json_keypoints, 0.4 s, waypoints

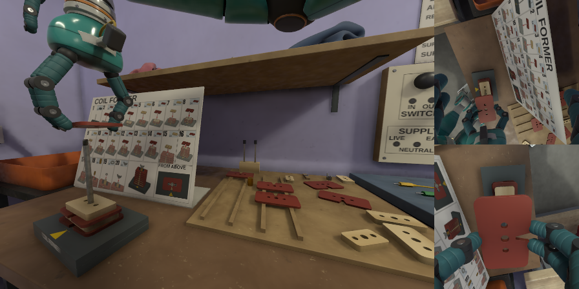R 437 191 196, 1 12 -99, -86 50 5, 50, tips 0 -36 145, 12 31 146, -12 31 146. L 563 292 400, 14 -5 -99, 75 -64 14, 126, tips 0 75 145, 12 -74 147, -12 -74 147. Base. Head -3 6. Camera 183 -5 181, 99 -6 -10, -6 -100 0
{"right": {"points": [435.1, 176.8, 314.9, 467.0, 173.8, 194.1, 406.6, 208.9, 197.5], "thumb": [0.0, -35.8, 145.0], "index": [11.5, 31.5, 146.3], "middle": [-11.5, 31.2, 146.4]}, "left": {"points": [545.5, 297.9, 518.7, 617.6, 245.0, 410.4, 507.4, 338.7, 389.8], "thumb": [0.0, 75.1, 145.4], "index": [11.5, -74.0, 146.6], "middle": [-11.5, -74.0, 146.6]}, "base": [0.0, 0.0, 0.000], "head": [-0.060, 0.098]}

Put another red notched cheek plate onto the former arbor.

{"right": {"points": [427.0, 172.0, 239.2, 457.4, 184.5, 120.5, 409.5, 211.5, 123.9], "thumb": [0.0, -11.6, 138.2], "index": [11.5, 12.8, 141.5], "middle": [-11.5, 12.3, 141.6]}, "left": {"points": [545.8, 297.7, 518.7, 618.0, 244.8, 410.4, 507.7, 338.4, 389.7]}, "base": [0.0, -0.1, 0.000], "head": [-0.061, 0.100]}
